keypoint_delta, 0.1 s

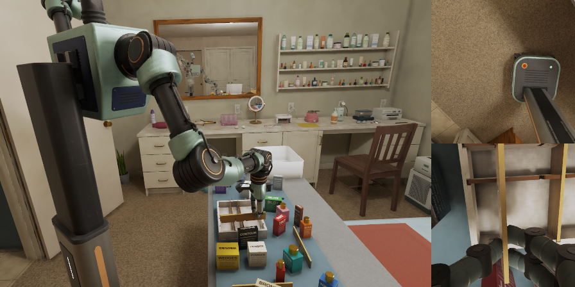R 146 533 771, 2 100 9, -3 -9 100, 0, tips 0 -6 144, 12 8 146, -12 8 147. L -415 91 1236, 0 100 0, 78 0 -62, 126, tips 0 75 145, 12 -74 147, -12 -74 147. Base. Camera 633, -1 30 95, 100 3 0

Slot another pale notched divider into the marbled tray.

R500501500499501497499500506t500530480i500476486m500474485 L500500500500500500500500500 B500500500
